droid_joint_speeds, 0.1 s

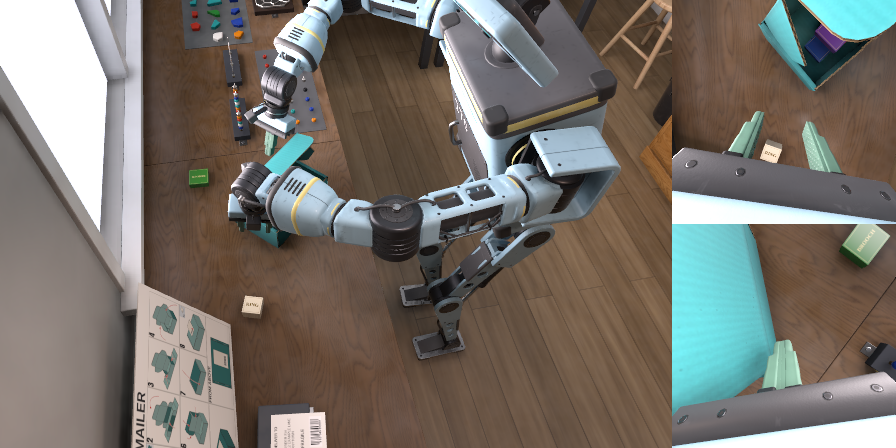R joints 112 39 -118 89 94 -47 1, 568 -209 107, 21 22 -95, 73 -68 1, 0. L joints 108 15 -100 56 102 -72 -60, 631 92 177, 6 -18 -98, -98 16 -9, 50. Torso joints 470. Base. Camera 599 837 1252, -12 -55 -82, -98 18 3

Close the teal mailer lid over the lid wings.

[-0.34, -0.69, 0.15, -0.96, 0.25, 0.00, -0.29, 0.99, 0.02, 0.02, 0.00, 0.03, 0.00, 0.00, 0.02, 0.54, -0.003, 0.000, 0.000, 0.00]
